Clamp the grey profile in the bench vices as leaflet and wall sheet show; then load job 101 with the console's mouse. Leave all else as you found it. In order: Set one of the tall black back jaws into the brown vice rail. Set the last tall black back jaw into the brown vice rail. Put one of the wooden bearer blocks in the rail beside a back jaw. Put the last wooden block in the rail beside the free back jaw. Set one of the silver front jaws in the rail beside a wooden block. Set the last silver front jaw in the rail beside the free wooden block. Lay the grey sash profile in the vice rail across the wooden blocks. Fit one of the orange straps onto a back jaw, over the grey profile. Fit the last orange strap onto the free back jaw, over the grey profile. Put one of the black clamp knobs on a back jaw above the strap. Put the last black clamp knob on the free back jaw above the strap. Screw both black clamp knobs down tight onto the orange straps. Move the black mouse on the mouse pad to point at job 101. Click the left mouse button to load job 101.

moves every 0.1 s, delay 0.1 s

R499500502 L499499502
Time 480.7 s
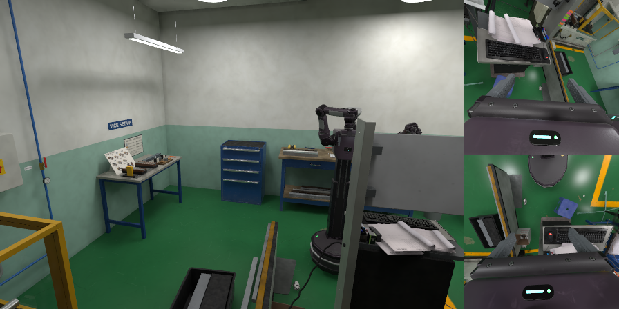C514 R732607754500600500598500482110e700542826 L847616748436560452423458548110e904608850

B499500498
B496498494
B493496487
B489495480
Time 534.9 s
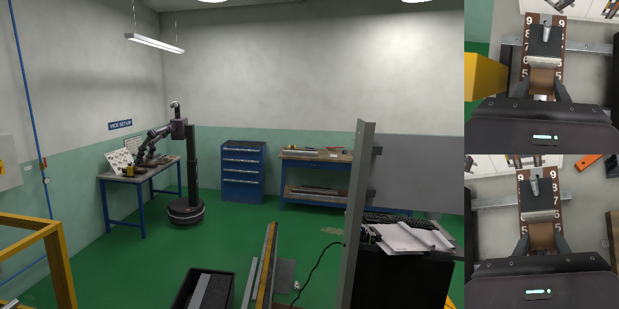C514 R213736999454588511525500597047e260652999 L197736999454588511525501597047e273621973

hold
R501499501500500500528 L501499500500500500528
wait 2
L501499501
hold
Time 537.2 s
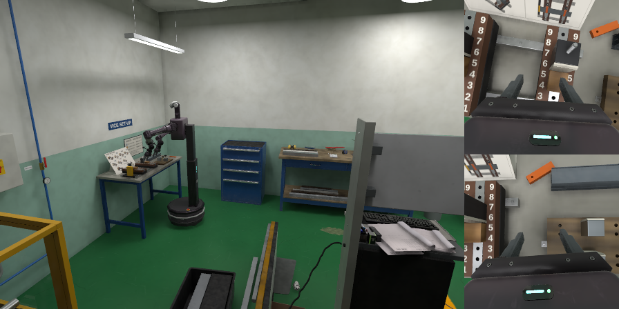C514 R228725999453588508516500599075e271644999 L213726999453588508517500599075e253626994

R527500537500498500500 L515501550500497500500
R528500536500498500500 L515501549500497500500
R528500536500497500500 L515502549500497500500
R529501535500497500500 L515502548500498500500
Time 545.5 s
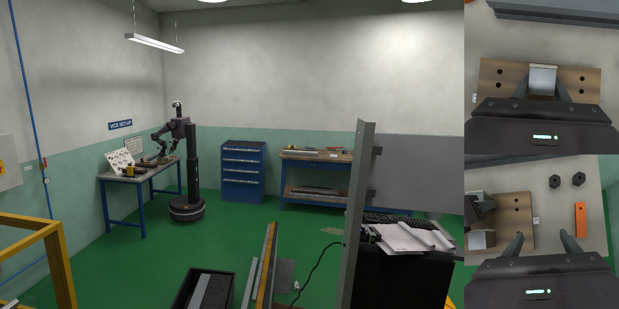C514 R267734999455588512525500597075e330627999 L231749999455588511525500597048e244650999

L501470498
L499462498
R501499496 L498460497
R497497484 L496459495
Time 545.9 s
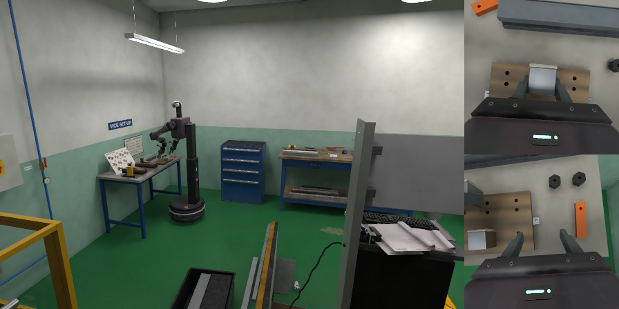C514 R267734999455588512525500597075e330627999 L231737999455589512525500597048e241647999

R493495469 L493460491
R490495457 L486459486e488482487
R489495450 L481458480e484471484
R488495447 L478459475e481458481
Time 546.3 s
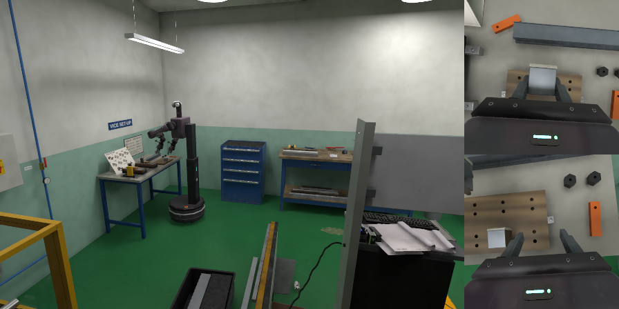C514 R263732999455588512525500597075e321633999 L227719999455589512525500597048e237641999

R488497448e471543472 L477464470e483451477
R490500453e479544468 L481472462e488459467
R492503460 L488483455e494477458
R495508474 L498500452e499493454
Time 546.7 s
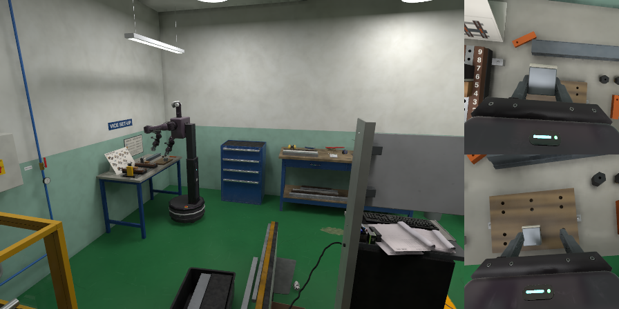C514 R257732999454588512525500597075e308651999 L217706999455588512525500597048e230623999

R498511488 L507514454e504504458
R500509496 L510522463e505508466
R501505499 L508525473e507514473
R501502501 L506526483
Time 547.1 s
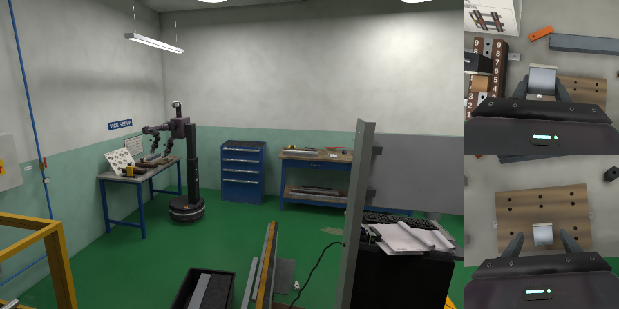C514 R256736999455588512525500597075e304656999 L220715999455588512525500597048e232625999

R501501501 L504528490
R501501500 L502528495
L502527498
L502523500
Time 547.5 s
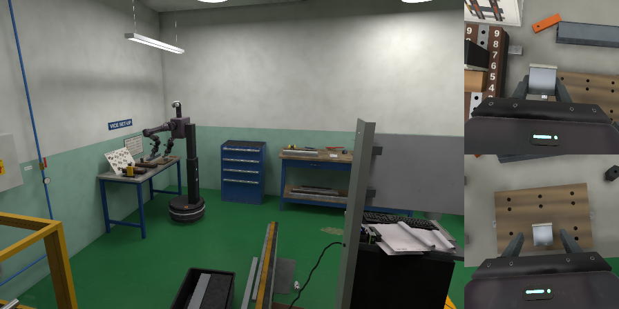C514 R256737999455588512525500597075e303656999 L220726999455589511525500597048e233629999

L501518500
L502510500
L502503500
L501501500
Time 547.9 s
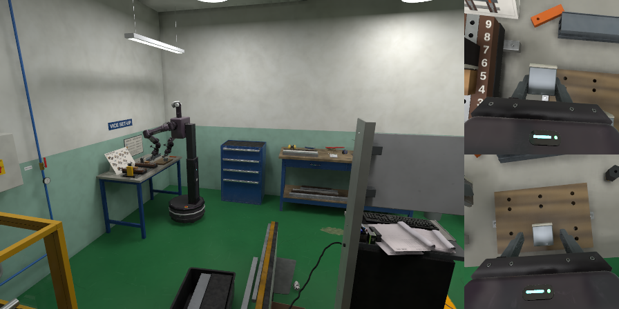C514 R256737999455588512525500597075e303656999 L221734999455588511525500597048e234633999

hold
hold
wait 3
R502500501
hold
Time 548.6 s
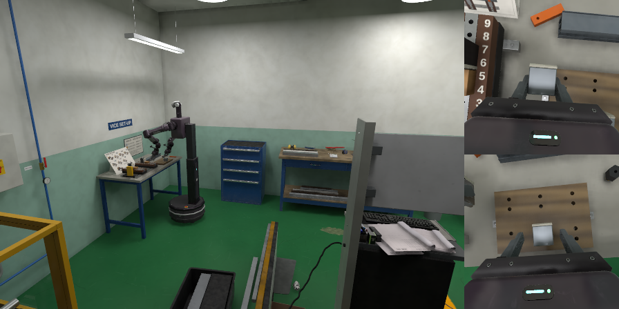C514 R256737999455588512525500597075e303656999 L221734999455589511525500597048e234633999

hold
hold
R501509500 L501499500
R502519501
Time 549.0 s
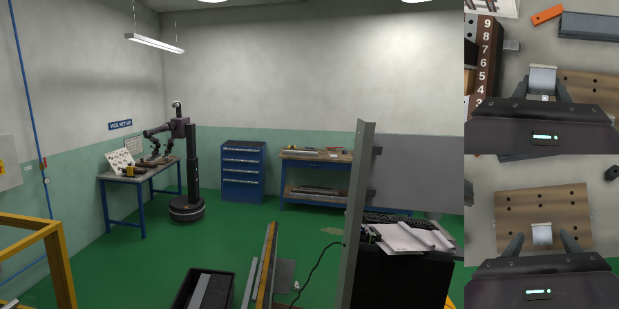C514 R256737999455588512525500597075e303656999 L221734999455589511525500597048e234633999

R501520502
R501517502
R502516500 L502498500
R502514499
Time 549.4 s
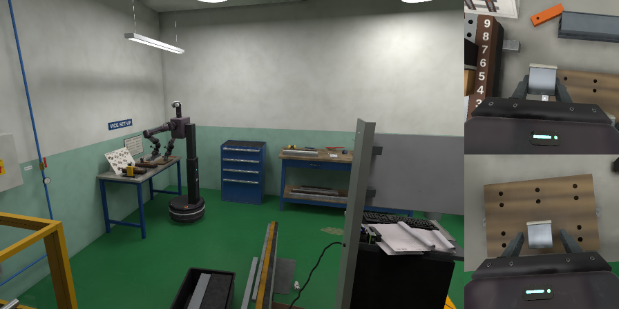C514 R257746999455588512525500597075e298653999 L220734999455589511525500597048e234633999

R502508500
hold
hold
R501499500500500500460
R501499500500500500460
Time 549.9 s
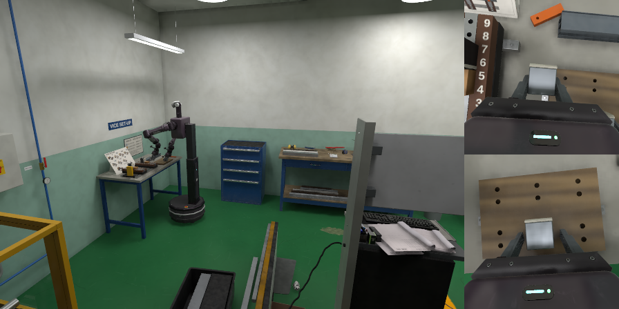C514 R257749999455588512525500597075e296653999 L221734999455589511525500597048e234633999

R501500500500500500460
hold
R501500499500500500460
R501500501500500500460
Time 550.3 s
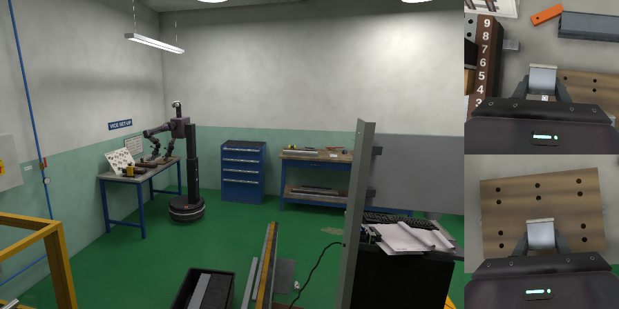C514 R257749999455588512525500597048e296653999 L221734999455589511525500597048e234633999

R501499501500500500490
R501500501500500500490
R501500501500500500490
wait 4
R501487501 L496488492500502501500
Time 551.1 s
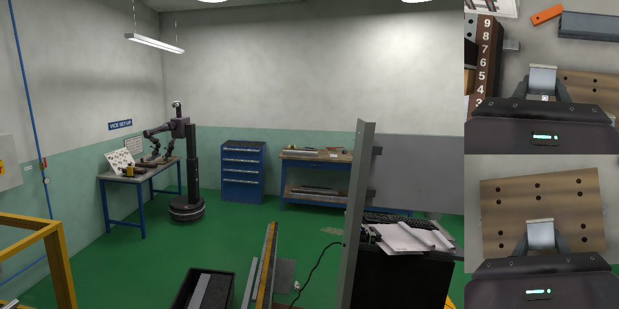C514 R257749999455588511525500597048e296653999 L221734999455589511525500597048e234633999

R501474500 L491476482500505501500
R498466496501502500500 L487467475501506500500
R495465491500503501500 L486465472501507500500
R490468488500505501500e523531482 L486468472500507500500
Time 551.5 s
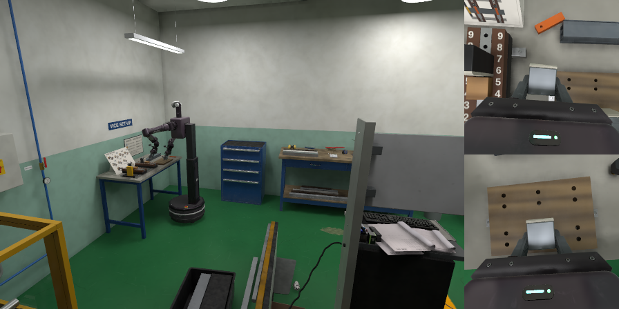C514 R256740999455589512526500597048e301656999 L217726999455588515530500595048e236626999

R485473484500506501500e525542466 L486474474500506500500
R482475482501508501500e530549451 L485476474500506500500
R478475478501510501500 L483474469500507501500
R476476475500511500500 L480473464500509501500
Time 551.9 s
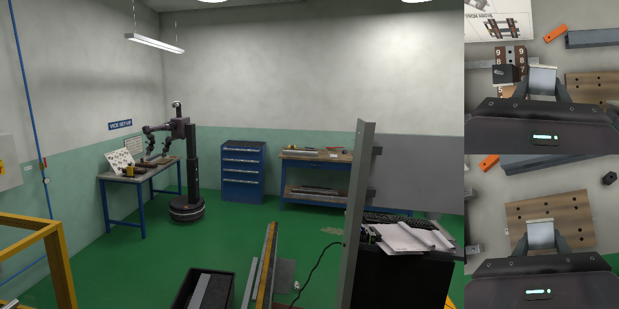C514 R250728999456588516534500594048e314673999 L210713999458588519540499592048e243616999

R474480472500513500500 L480478461500510500500
R474484471500513501500 L480482463500509500500
R478488476500510501500 L483487470500507501500
R484492484500507501500 L488492480499505501500
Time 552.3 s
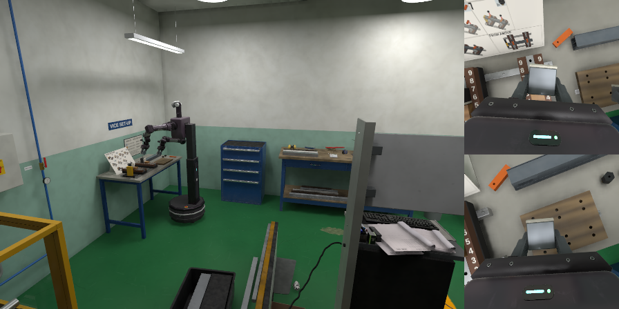C514 R239720999461589524551499586048e314683999 L201704999461588526553499585048e258611999

R493495493 L495495492
R500496499499501501500
hold
hold
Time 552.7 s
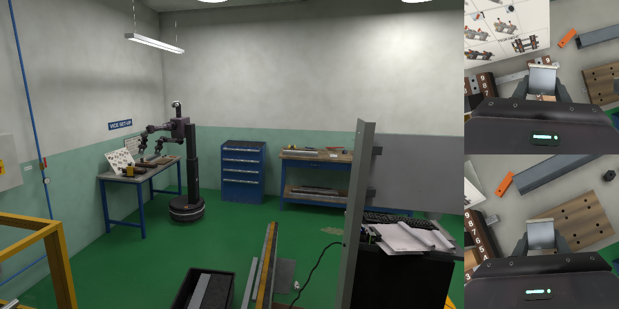C514 R234718999462588527557500582048e309682999 L197702999461588527557500582048e261611999

R501499499 B500501502
B501505512
B502512527
R501498498 L501499498501500500500 B503520543
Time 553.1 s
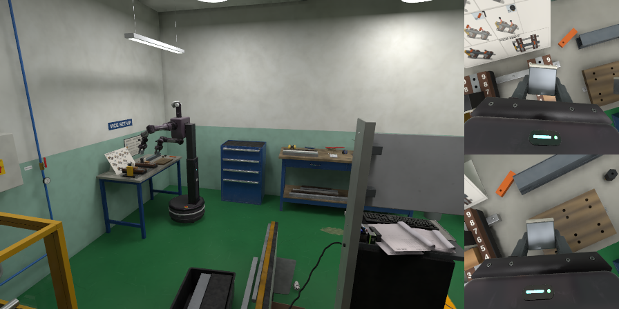C514 R233718999461589526556500583048e308682999 L197702999461588526555500583048e263611998

B503526555
B503529563
B503530565
L503497502 B504528561
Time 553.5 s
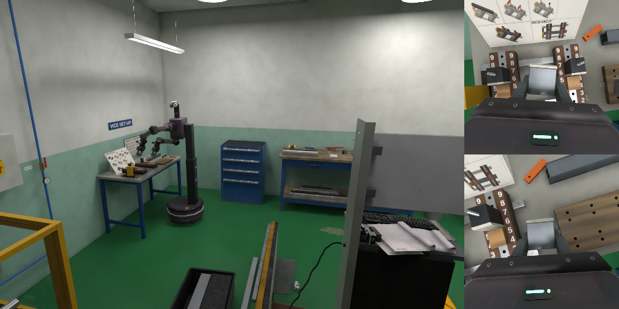C514 R228718999458589519542500591048e294682999 L201702999457588520541500591048e279611978

B503523552
B502517539
B501511524
hold
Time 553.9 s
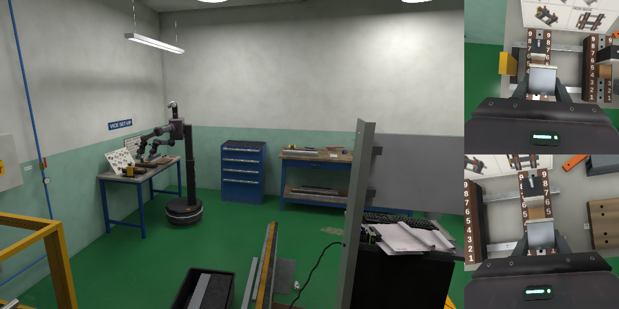C514 R228718999455588512525500597048e282682999 L212702999454588513525499597048e299611959

hold
hold
hold
hold
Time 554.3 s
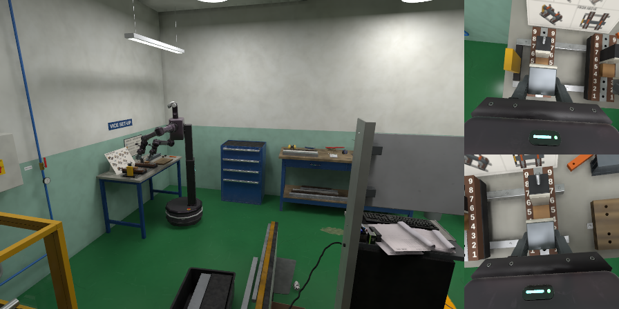C514 R228718999455589512525500597048e282682999 L212702999454588512525500597048e299611959

hold
hold
hold
hold
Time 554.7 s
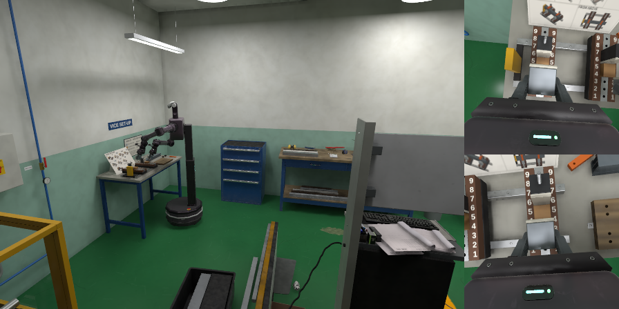C514 R228718999455588512525500597048e282682999 L212702999454588512524499597048e299611959

R501502502 L501510502
R501507502 L501522502
R501508502 L501527501
R501508502 L501527502
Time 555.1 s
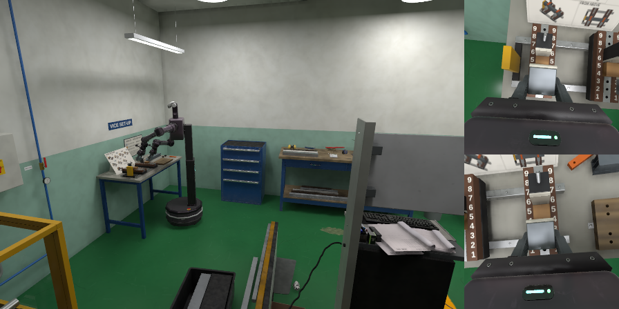C514 R228720999455588512525500597048e280682999 L212707999454588512525500597048e297612960

R501508503 L502528503
R501508503 L502526503
R501508503 L502524502
R501507503 L502521502499500500500
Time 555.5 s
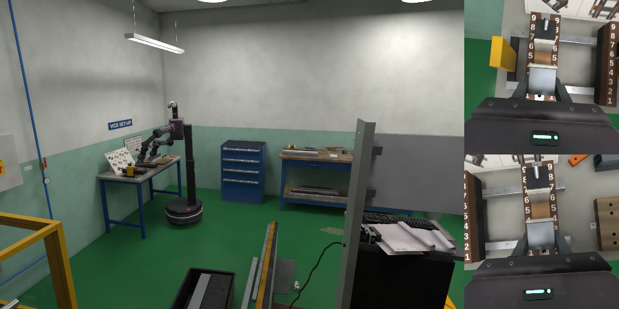C514 R228725999455588512525500597048e278681999 L212721999455588512525499597048e292617961

R501504502 L501511502
R501500501 L501501501
hold
hold
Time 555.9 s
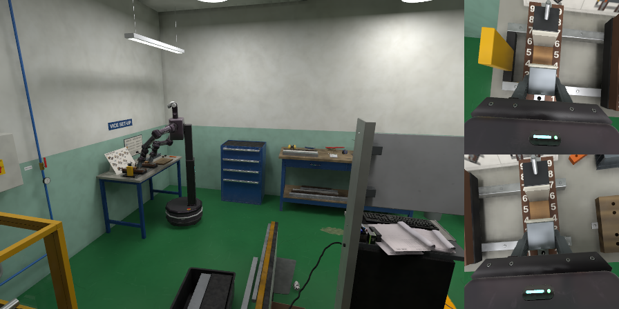C514 R228727999455588512525500597048e276680999 L212727999455588511525500597048e289619963

hold
hold
hold
L501498502
L501498502
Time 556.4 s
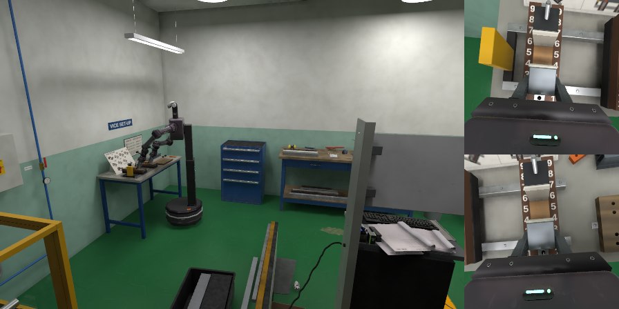C514 R228727999455588512525500597048e276680999 L212727999455588511525500597048e289619963

hold
hold
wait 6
R501500501 L501500500
R501503501 L501502500
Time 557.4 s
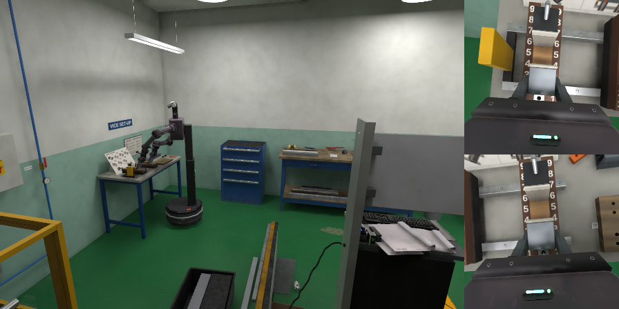C514 R228727999455588512525500597048e276680999 L212727999455588511525500597048e289619963

R501504501 L501504500e495500502
R501504501 L501504500e495500502
R501504501 L501503501e497501501
R501504501 L501503501e496502502
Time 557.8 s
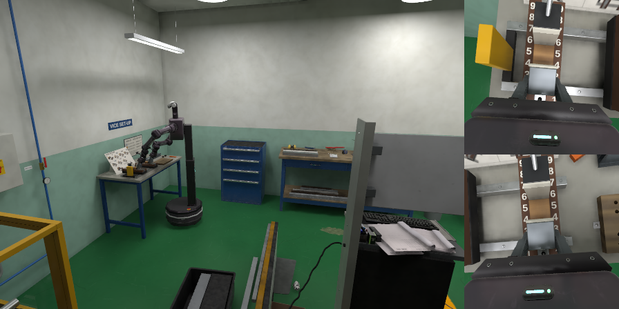C514 R228730999455588512525500597048e275679999 L212729999455588511525500597048e288619963

R501504501 L501504501
R501504501 L502504501
R501504501 L501504500500500501500
R501503501 L501504501
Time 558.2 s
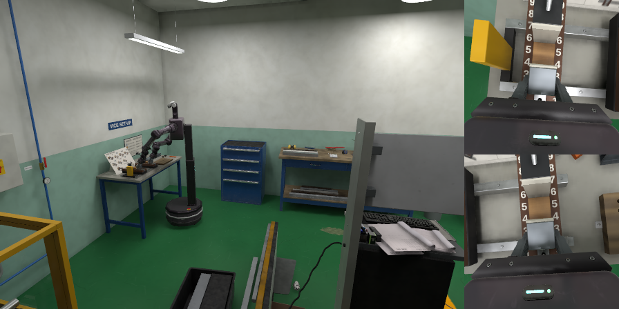C514 R228732999455588512525500597048e273678999 L212732999455588511525500597048e287620964

R501503501 L501503501
R502504501 L501503500
R502504502 L502503500
hold
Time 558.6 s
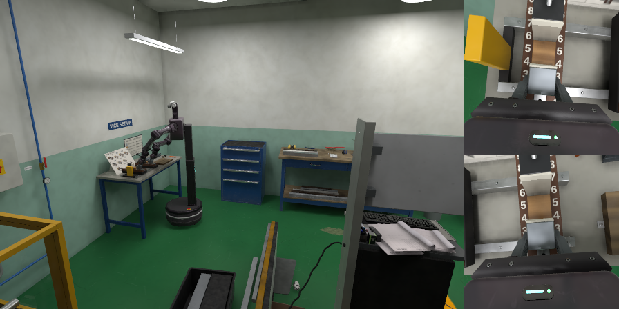C514 R228734999455588512525500597048e271677999 L211734999454588512525500597048e286621965

R501501501
hold
hold
R501499501 L501498501
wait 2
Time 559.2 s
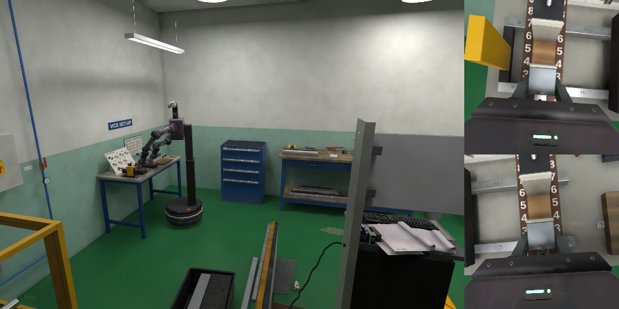C514 R228734999455588512525500597048e271678999 L212734999454588512525500597048e286621965

hold
R501498501 L501498501
hold
hold
hold
R501499501500500500527 L501499501500500500527
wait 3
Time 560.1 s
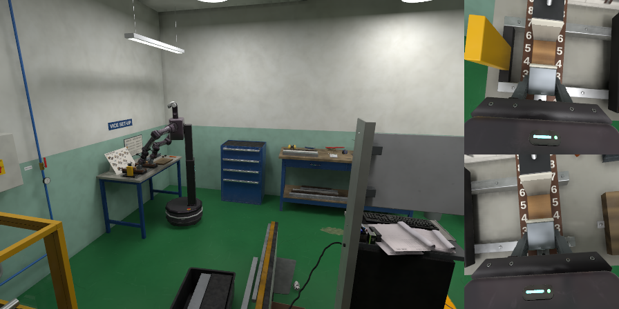C514 R228734999455589512525500597049e271678999 L212734999454588512525500597048e286621965

hold
hold
hold
hold
R501486501499500501500 L501494501
